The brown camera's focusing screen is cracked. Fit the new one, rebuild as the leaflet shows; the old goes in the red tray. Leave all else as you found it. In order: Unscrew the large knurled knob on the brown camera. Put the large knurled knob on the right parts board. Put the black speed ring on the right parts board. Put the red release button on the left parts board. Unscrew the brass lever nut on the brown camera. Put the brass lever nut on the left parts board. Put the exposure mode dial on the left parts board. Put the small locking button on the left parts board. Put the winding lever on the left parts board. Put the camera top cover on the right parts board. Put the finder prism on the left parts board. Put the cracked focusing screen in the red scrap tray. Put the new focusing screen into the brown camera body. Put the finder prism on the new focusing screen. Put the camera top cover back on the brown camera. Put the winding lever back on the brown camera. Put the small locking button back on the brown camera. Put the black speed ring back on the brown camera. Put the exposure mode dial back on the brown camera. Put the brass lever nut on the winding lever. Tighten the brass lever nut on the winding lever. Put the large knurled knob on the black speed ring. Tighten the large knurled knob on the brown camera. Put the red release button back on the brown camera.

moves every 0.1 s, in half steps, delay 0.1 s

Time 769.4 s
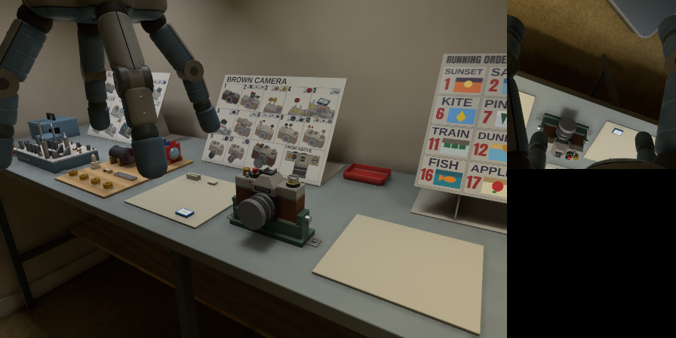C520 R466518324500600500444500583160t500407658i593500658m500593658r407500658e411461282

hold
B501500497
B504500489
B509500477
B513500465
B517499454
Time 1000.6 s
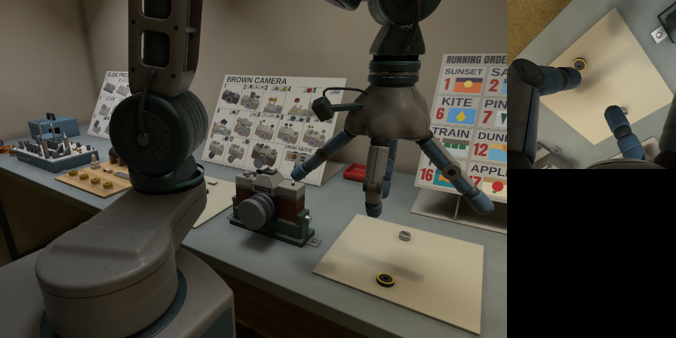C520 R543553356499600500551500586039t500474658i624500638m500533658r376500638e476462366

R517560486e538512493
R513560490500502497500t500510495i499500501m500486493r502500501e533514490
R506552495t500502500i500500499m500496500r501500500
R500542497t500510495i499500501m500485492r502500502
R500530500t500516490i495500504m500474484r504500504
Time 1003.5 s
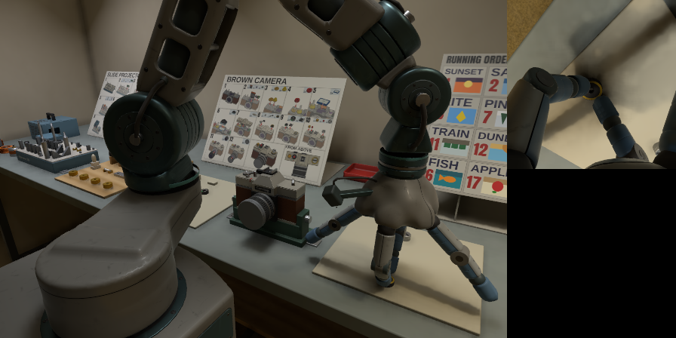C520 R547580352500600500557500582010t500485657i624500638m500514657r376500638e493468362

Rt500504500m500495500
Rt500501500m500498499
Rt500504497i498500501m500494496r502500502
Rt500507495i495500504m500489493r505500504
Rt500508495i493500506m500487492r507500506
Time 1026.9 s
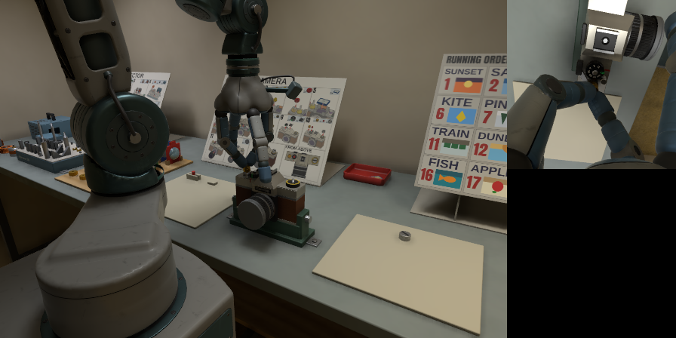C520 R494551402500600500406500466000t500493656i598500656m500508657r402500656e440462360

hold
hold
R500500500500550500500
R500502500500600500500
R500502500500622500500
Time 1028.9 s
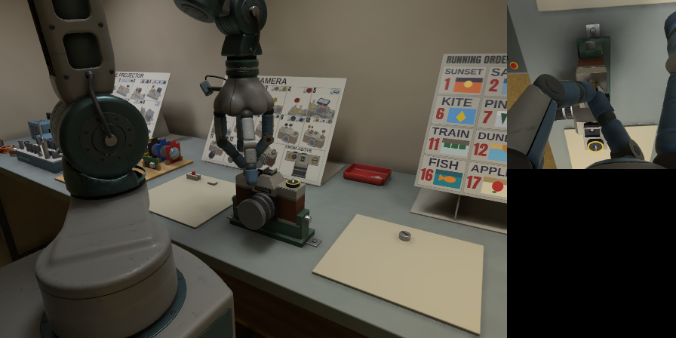C520 R493552402500600500600500501000t500493656i598500656m500507657r402500656e439461363

R501502502500624500500
R500502500500622497500
R500502500502622499500
R503502500500624500500
R503502500500624500500
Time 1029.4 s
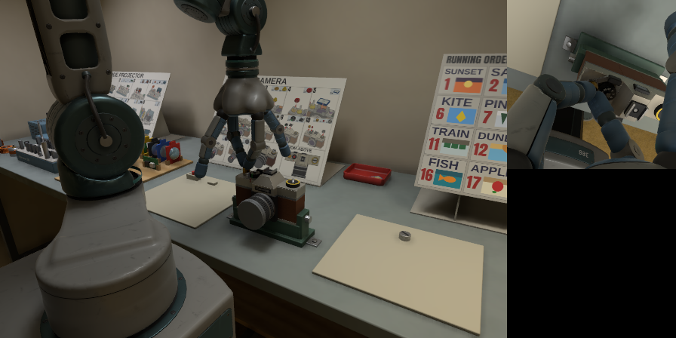C520 R493552402500600500544500410000t500493656i598500656m500507657r402500656e438461363

R500502500500624500500
R500502500502622499500
R500502500500614500500
R500502500500574500500
hold
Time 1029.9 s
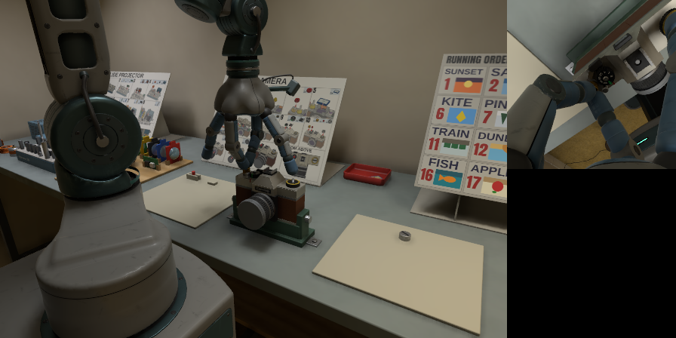C520 R493552402500600500440500420000t500493656i598500656m500507657r402500656e439461364

hold
hold
Rt500519487i502500499m500470477r498500499
Rt500509493i512500493m500483488r488500493
Rt500497500i515500491m500501498r485500491
Rt500493501i519500488m500507500r480500487
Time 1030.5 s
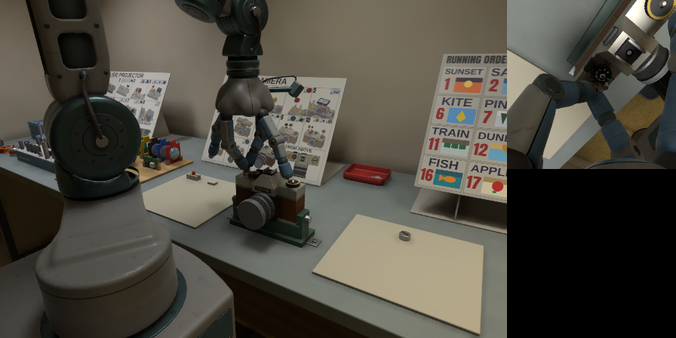C520 R493552402500600500431500428000t500492656i604500653m500507657r397500653e439461364

R501500502500500500500i517500488m500508501r483500488
Ri512500490r488500491
Rm500503501r493500494
hold
R502498499500472500500
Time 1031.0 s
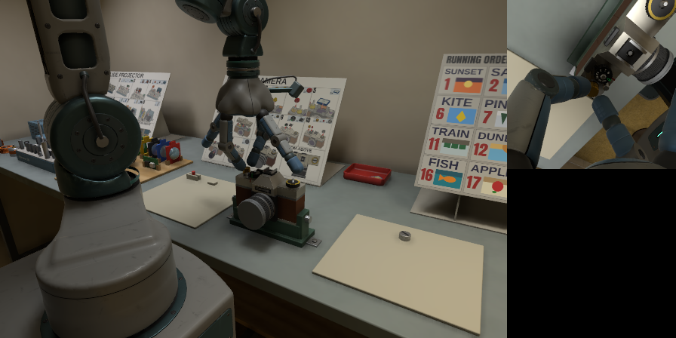C520 R493552402500600500431500428010t500486657i623500639m500515657r377500639e439461364

R500496500500426500500
R500496500500392500500
R500496500500378500500
R500498500500376500500
R502500499500378500500e495500504
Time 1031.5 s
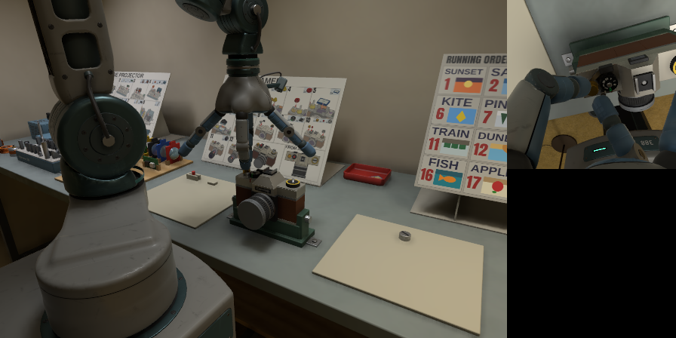C520 R494551402500600500503500400010t500486657i624500638m500515657r376500638e439461363

R500500500500378500500
R497500500500378500500
R502500499500376500500
R502500499500376500500
R500500500500378500500
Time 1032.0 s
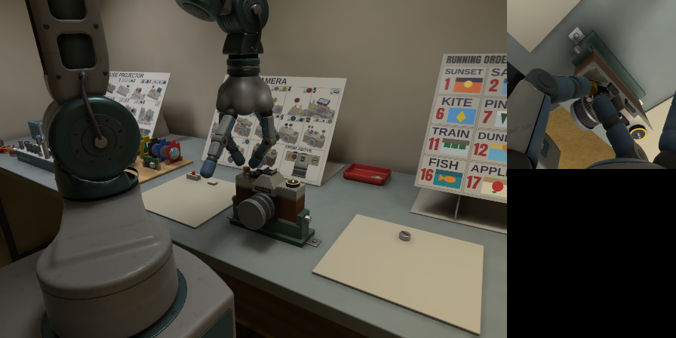C520 R494551402500600500586500449010t500486657i624500638m500515657r376500638e438461363

R500500500500378500500
R500500500500378500500
R500500500500378500500
R500500500499378498500
R500500500499378498500
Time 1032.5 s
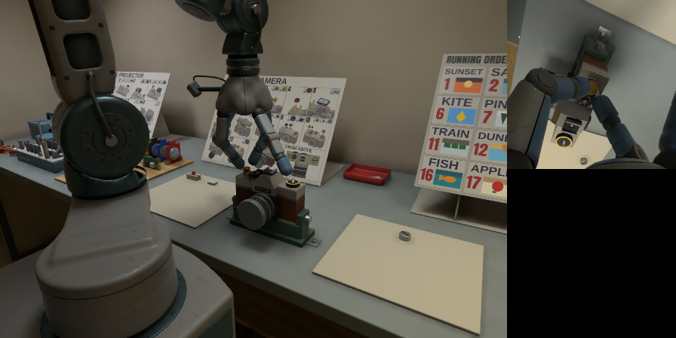C520 R494551402500600500577500564010t500486657i624500638m500515657r376500638e439461363

R500500500500378500500
R500500500498378501500e501498504
R500500500500376500500
R498502501500376500500
R502504499499378498500
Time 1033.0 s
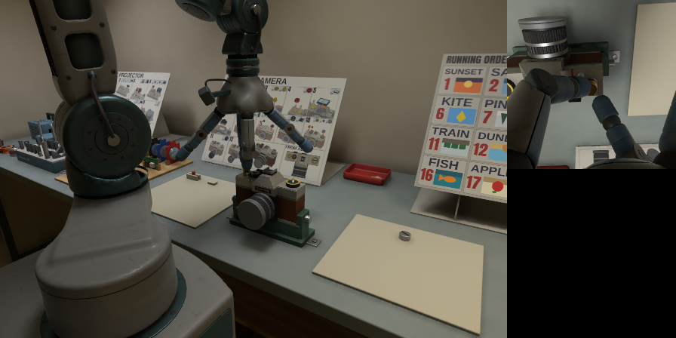C520 R493551402500600500487500599010t500486657i624500638m500515657r376500638e439461363

R502504499499378498500
R500502500500404500500t500505500m500495500
R500502500500452500500
Rt500505500m500495500
Rt500505500m500495500
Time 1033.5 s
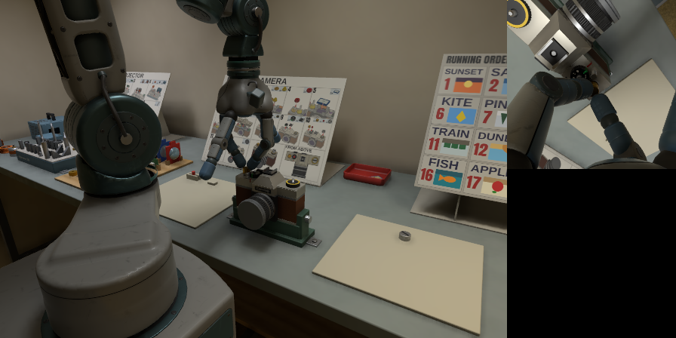C520 R494552402500600500415500552003t500490657i624500638m500511658r376500638e440461362

Rt500503500
Rt500509495i498500501m500486492r503500503
Rt500517489i495500504m500473482r507500506
Rt500523484i493500506m500465473
R500502500500526500500i493500505m500466474r507500506
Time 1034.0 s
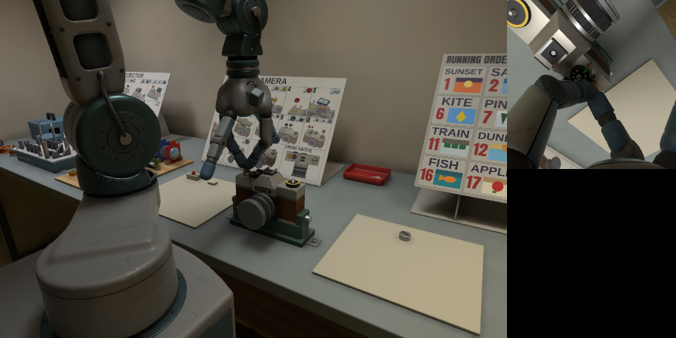C520 R493552402500600500415500553000t500493657i622500640m500507657r378500640e439461362

R500502500500574500500i493500505r507500505
R500502500500610500500i493500505r507500505
R500502500500624500500i493500505r507500505
R500502500500626500500i493500505r507500505
R500502500500624500500i493500505r507500505
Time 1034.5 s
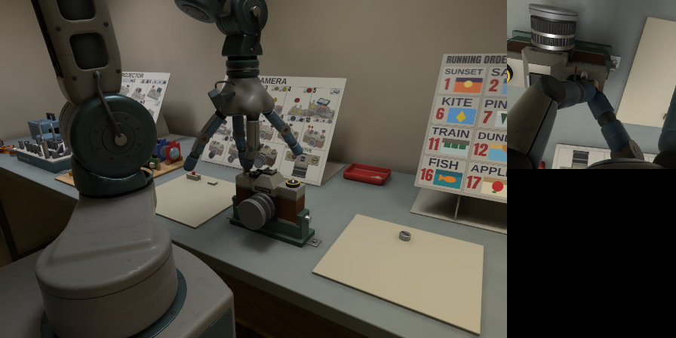C520 R493552402500600500478500597000t500493657i611500648m500507657r389500649e439461362

R500502500500624500500i493500504r506500504
R500502500501624502500i492500504r503500502
R501502502501624502500
R501502502500624500500i494500503
R501502502500624500500
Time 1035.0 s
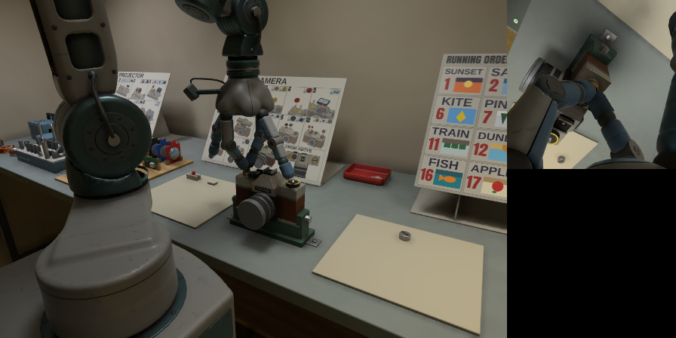C520 R493552402500600500578500563000t500493657i601500654m500507657r395500653e439461363

R501502502500624500500
R501502502500624500500r499500499
R501502502502624499500
R501502502502624499500
R501502502502624499500r502500501
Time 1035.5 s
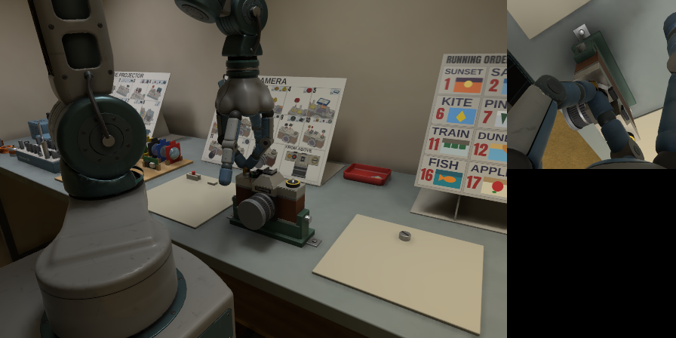C520 R493552402500600500590500457000t500493657i598500656m500507657r395500652e439461363

R501502502500624500500r504500502
R501502502500624500500
R503502500502622499500
R503502500502622499500r503500502
R503502500502624499500
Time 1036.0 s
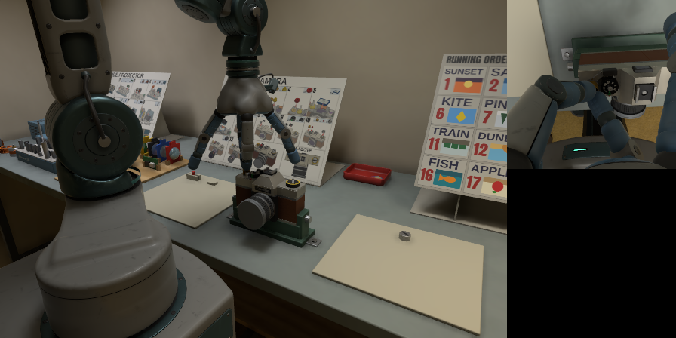C520 R493552402500600500502500400000t500493657i597500656m500507657r398500654e439461364

R503502500500624500500
R503502500500598500500r500500499
R502502499500550500500
hold
Rr503500501
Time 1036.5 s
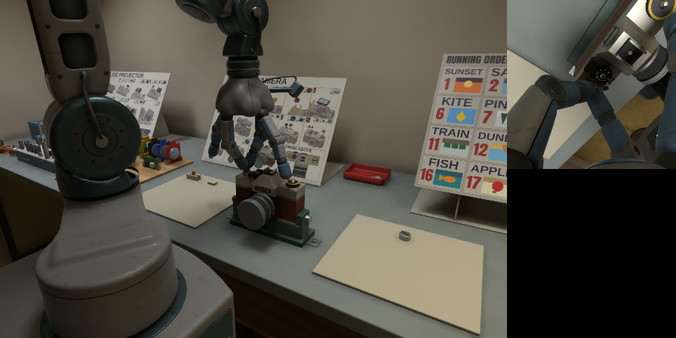C520 R493552402499600500431499428000t500493657i597500656m500507657r400500655e439461364

hold
R500500500500500500500
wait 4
Rt500518488i505500498m500473480r495500498
Rt500506495i516500491m500489492r484500491
Rt500494500i519500488m500505499r476500484
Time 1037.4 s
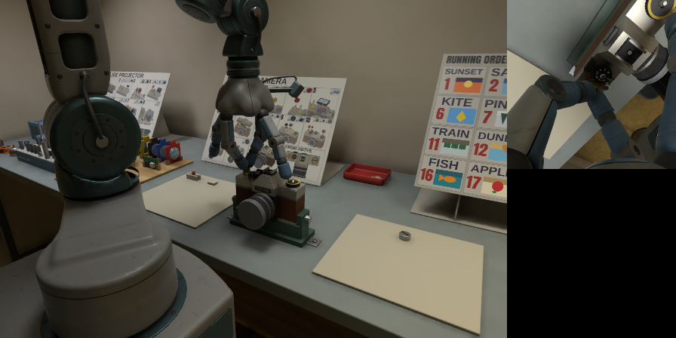C520 R493552402499600500430499428000t500493657i600500655m500507657r400500655e439461364

Rt500492501i519500487m500508501r482500488
Ri514500489m500508501r486500489
R500500500500496500500t500496501r494500495
R502498499500460500500m500502500r496500496
R502496499500412500500t500501500i502500498
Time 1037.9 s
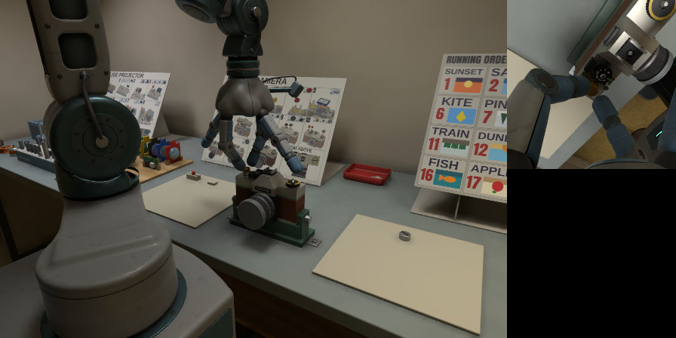C520 R493552402500600500434500425011t500485658i623500639m500515657r377500639e439461364

R501496502500384500500t500501500m500499500r499500499
R500498500500378500500
R500500500500378500500
R502500499500378500500
R500500500500378500500
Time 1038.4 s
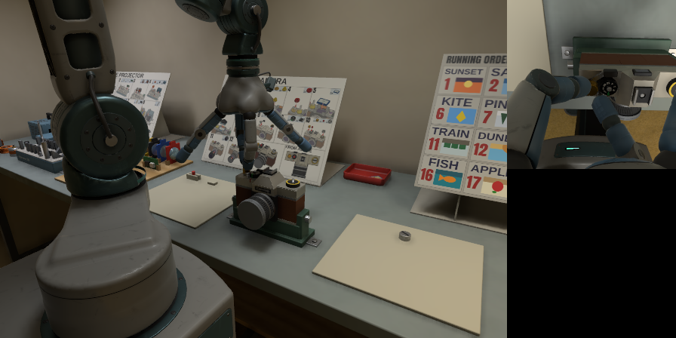C520 R493552402500600500520500402009t500486658i624500638m500514657r376500638e439461363

R500500500500376500500
R500500500500376500500
R500498500500378500500
R500500500498378501500e501500502
R500500500498378501500
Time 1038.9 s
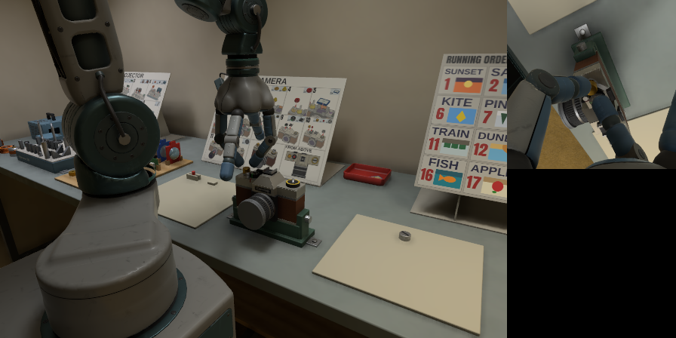C520 R494551402500600500599500487009t500486658i624500638m500514657r376500638e439461362

R500500500500378500500
R502500499500378500500
R500500500500378500500
R500500500500378500500
R500500500500378500500
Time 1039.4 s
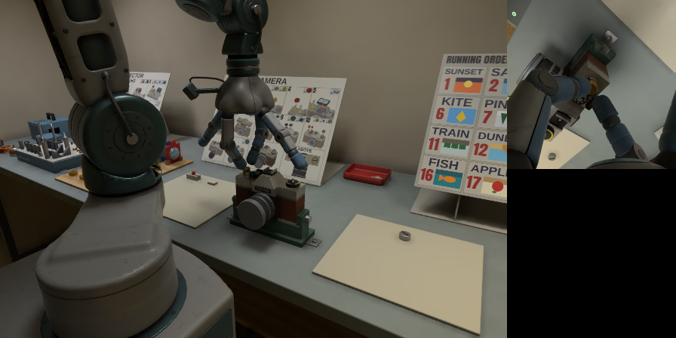C520 R494552402500600500556500583009t500486658i624500638m500514657r376500638e440462361

R500500500500378500500
R500502500499378498500e505500496
R500502500499376498500
R500504500500376500500
R502504499500382500500t500504500m500497500
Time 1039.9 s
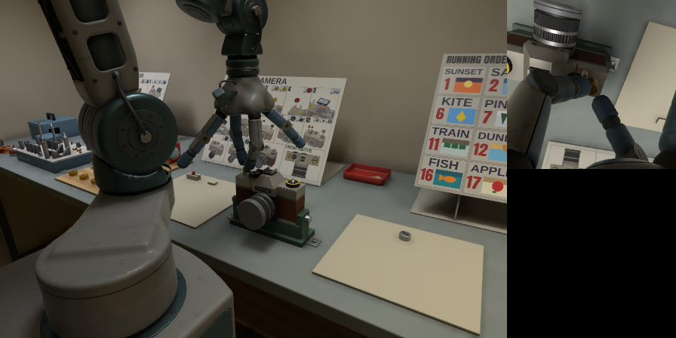C520 R493552403500600500449500586009t500486658i624500638m500514657r376500638e441462359

R502502499500418500500t500505500m500495500
Rt500505500
R498500501500494500500t500506500m500495500
R500500500500504500500m500495500
R500502500500540500500t500507496i499500501m500490495r501500501
